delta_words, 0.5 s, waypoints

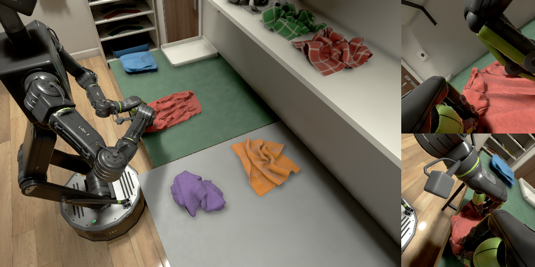R -270 945 844, -1 100 0, -34 0 94, 0, tips 16 39 125, 23 50 126, 4 47 126, -12 47 122, -28 49 109. L -285 972 986, 41 86 31, -69 52 -51, 0, tips 16 -39 123, 23 -46 124, 5 -48 126, -13 -47 122, -28 -49 109. Base. Camera 1803, 0 76 65, 100 0 0

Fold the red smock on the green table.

R right 10 up 18 away 5 cw 1t502529487i496485493m501493496r500501500l500500500 L up 36 away 12 tipnear 2 cw 4 tipleft 3t502480491i497512494m500508496r500500500l500500500 B500500500
